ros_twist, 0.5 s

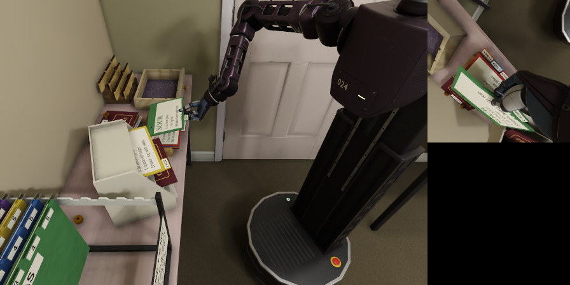R 443 -405 871, 95 -31 -9, -9 4 -100, 0, tips 13 35 104, 19 45 105, 5 45 105, -9 35 47, -18 35 43. Base. Camera 662 337 1466, -31 -64 -70, -91 41 3

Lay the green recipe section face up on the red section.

twist: {linear: {x: 0.024, y: -0.015, z: -0.039}, angular: {x: 0.00, y: 0.03, z: -0.13}}
gripper: {position: 0.000}
thumb: {thumb_x: 0.000, thumb_y: 0.000, thumb_z: 0.000}
index: {index_x: 0.000, index_y: 0.000, index_z: 0.000}
middle: {middle_x: 0.000, middle_y: 0.000, middle_z: 0.000}
ring: {ring_x: 0.000, ring_y: 0.000, ring_z: 0.000}
little: {little_x: 0.000, little_y: 0.000, little_z: 0.000}
cmd_vel: {linear: {x: 0.000, y: 0.000}, angular: {z: 0.000}}
